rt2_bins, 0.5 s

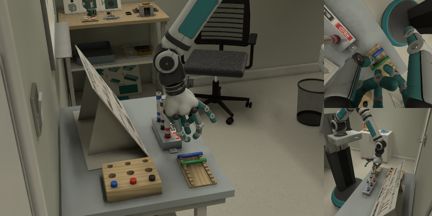R 543 29 97, -25 -8 -97, -32 95 0, 24, tips 0 -18 147, 85 -28 147, 12 17 147, -12 17 147, 20 6 93. Base. Camera 490 1110 714, 11 -89 -44, -99 -11 -3

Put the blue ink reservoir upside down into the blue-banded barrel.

0 128 128 91 128 128 128 217 128 128 128 128 128 128 128 128 128 128 128 128 128 128 128 128 128 128
